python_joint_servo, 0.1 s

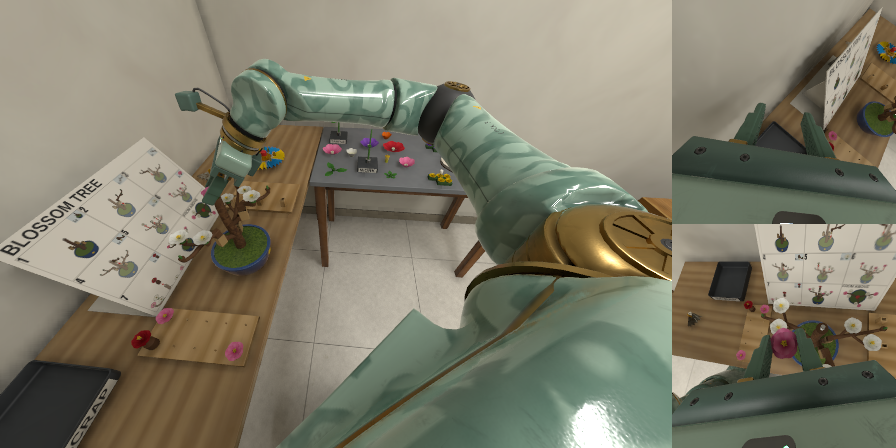R joints 97 44 -82 104 -104 66 -23, 552 -82 311, 29 59 -75, 89 -45 0, 33. L joints 62 77 -39 107 -123 70 -6, 571 406 338, 71 -19 -67, -26 -97 0, 50. Torso joints 297. Base. Head -40 48. Camera 143 -50 591, 51 -43 -75, -64 -77 0
right.servo_j([1.693, 0.765, -1.426, 1.807, -1.824, 1.145, -0.393])
right.gripper.move(0.033)
left.servo_j([1.077, 1.342, -0.682, 1.871, -2.138, 1.219, -0.112])
left.gripper.move(0.050)
torso.move(0.297)
base.move(0.000, 0.000, 0.000)
head.move(-0.699, 0.842)

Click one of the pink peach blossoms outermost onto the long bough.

right.servo_j([1.692, 0.765, -1.426, 1.804, -1.822, 1.145, -0.396])
right.gripper.move(0.032)
left.servo_j([1.079, 1.339, -0.683, 1.869, -2.141, 1.221, -0.113])
base.move(0.022, -0.022, 0.002)
